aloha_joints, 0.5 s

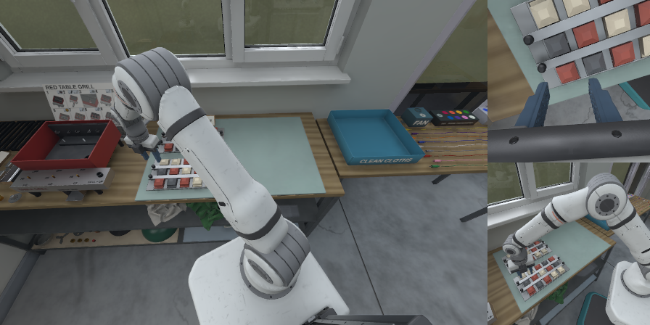R joints -21 42 89 0 48 61, 617 218 169, 0 0 -100, -63 -77 0, 45. Torso joints 549. Base. Head -27 52. Camera -10 115 793, 55 -28 -79, -46 -89 0
[-0.374, 0.737, 1.561, -0.001, 0.845, 1.062, 0.41, 0.549, 0.000, 0.000, 0.000, -0.473, 0.908]

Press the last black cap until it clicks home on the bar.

[-0.360, 0.702, 1.592, -0.005, 0.851, 1.055, 1.00, 0.549, 0.000, 0.000, 0.000, -0.472, 0.907]
